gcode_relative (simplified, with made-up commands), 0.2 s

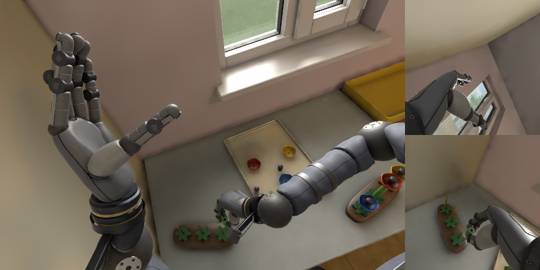R 398 104 119, -3 29 -96, 99 13 1, 9, tips 16 35 124, 24 58 125, 7 58 125, -10 43 56, -22 42 50. L 401 171 682, 5 -80 60, -71 -45 -55, 96, tips 15 12 123, 21 -106 124, 4 -106 125, -13 -107 122, -28 -104 102. Camera 193 171 811, 59 -20 -78, -50 -85 -17

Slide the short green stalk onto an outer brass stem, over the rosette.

T1 G91 G1 X-2.0 Y6.5 Z-0.3 A-1.3 B-0.9 C0.0 S0.0
